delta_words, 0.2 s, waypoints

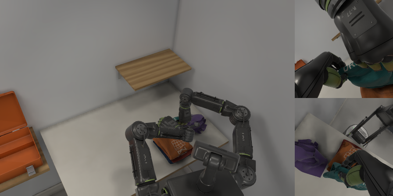R 263 1224 1097, -23 82 53, 35 58 -74, 5, tips 18 39 123, 21 59 125, 4 59 124, -13 56 122, -28 57 109. L 158 1220 1025, -28 88 38, 53 47 -70, 3, tips 14 -43 121, 21 -62 125, 4 -61 124, -13 -58 122, -27 -60 110. Base. Camera 1429, 3 70 72, 100 -5 0

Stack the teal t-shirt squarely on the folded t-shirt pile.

R right 20 down 35 near 31 tipnear 1 cw 1 close 5t498514494i499490497m500497499r500500499l500501500 L right 19 down 34 near 31 tipaway 0 close 3t503491496i499508498m500503499r500500500l500500500 B500501500
